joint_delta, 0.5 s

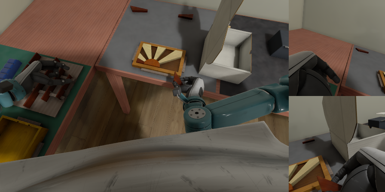R joints 50 45 -104 136 157 111 -8, 379 -187 65, 69 32 -65, 43 -90 1, 10, tips 17 28 124, 15 62 126, 6 44 67. L joints 72 81 -103 123 149 11 -13, 440 223 121, 15 -81 -57, -98 -18 0, 25, tips 15 -18 125, 15 -74 125, 7 -44 74. Torso joints 305. Base. Head -9 66. Camera 128 -9 537, 41 -6 -91, -15 -99 0

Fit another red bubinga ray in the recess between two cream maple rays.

R337154824229407482215490t499505499i501494499m500500500 L501500500501501500499499t500500500i500500500m500500499 B500500500
